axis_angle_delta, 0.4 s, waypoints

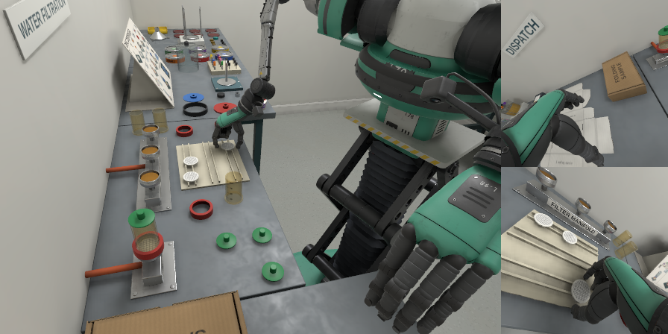R 261 -420 21, 2 -1 -100, 84 -54 2, 35, tips 15 12 124, 15 82 126, 6 43 74, -10 41 66, -21 39 60. L 440 270 287, 1 0 -100, -100 0 -1, 96, tips 15 12 123, 21 -106 124, 4 -106 125, -13 -107 122, -28 -104 102. Camera 714 330 585, -48 -64 -60, -82 57 3

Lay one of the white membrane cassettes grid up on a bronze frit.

right position: 0.0 0.0 0.0; gripper: 2.4; thumb: 0.0 0.8 0.0; index: 0.0 -0.9 0.0; middle: 0.0 0.0 0.0; little: 0.1 0.0 -0.1
